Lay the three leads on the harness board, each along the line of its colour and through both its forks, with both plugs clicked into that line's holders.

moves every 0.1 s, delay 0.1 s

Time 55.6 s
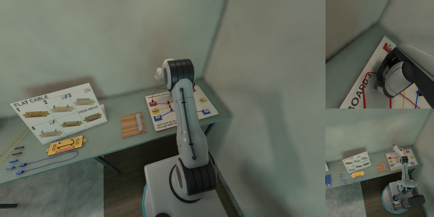C552 R528689441500600501594500533000t524557655i527574657m509562594r486557584l470558576e515565342

R502483498503487498500m500501497l500501497
R504482497503479497500r499502498
R506483496503475497500m500502498
R507484494502474497500r500502499
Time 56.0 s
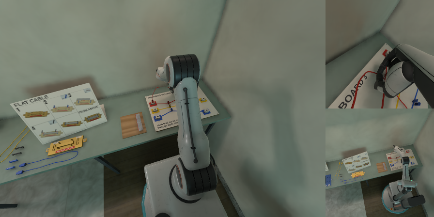C552 R529681441502600505586496551000t525557655i527574657m509563590r486558580l469559573e517557335

R508485493502475498500r500502499
R509486492502476499500
R510488490502477499500
R512490489501478500500
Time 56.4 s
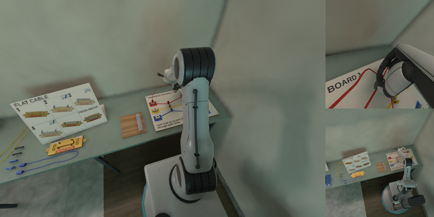C552 R533674438503600509556491582000t525557655i527574657m509564589r486561579l469559572e525545323

R512493488500479500500
R513495488500479500500
R513496487500479500500
R514497487500479500500
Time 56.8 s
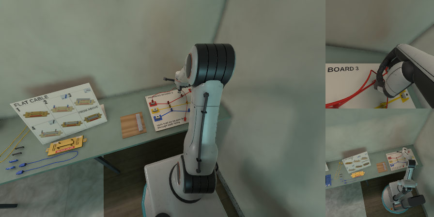C552 R537671433501600510530491595000t525557655i527574657m509564589r486561579l469559572e530542317

R514499488499480501500
R515501488498480501500
R515501489498479500500
R516502490498479500500
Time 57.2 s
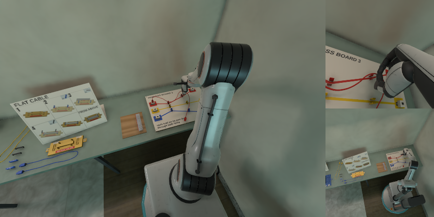C552 R543669427498600508494492600000t525557655i527574657m509564589r486561579l469559572e538540314

R517502492497479500500
R518503496497478499500
R518505498496478498500
R518507501496480498500
